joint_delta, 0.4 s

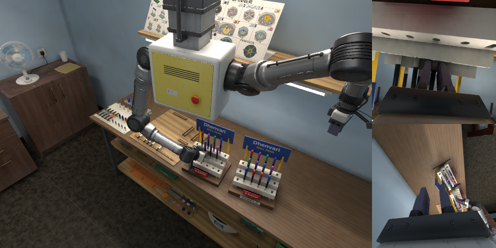R joints 38 137 -77 128 107 -48 -82, 130 -591 533, 0 0 -100, -94 33 0, 24. L joints -11 17 -85 91 -68 -66 94, 117 -26 129, 79 -22 -57, 26 96 0, 17. Torso joints 655. Base. Camera -807 -414 1171, 68 37 -63, 48 -88 -1

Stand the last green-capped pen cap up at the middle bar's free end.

R500500500500499500501500 L470534480545491473496505
